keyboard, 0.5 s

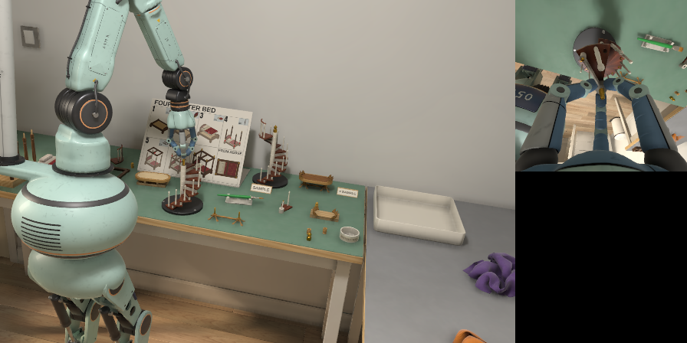R -199 595 1520, 10 99 -2, 93 -10 -35, 12, tips 0 -14 146, 12 6 147, -12 7 146. Base. Camera 795, 3 39 92, 100 -8 0

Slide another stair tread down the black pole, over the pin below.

> f11 i1 j5 x11
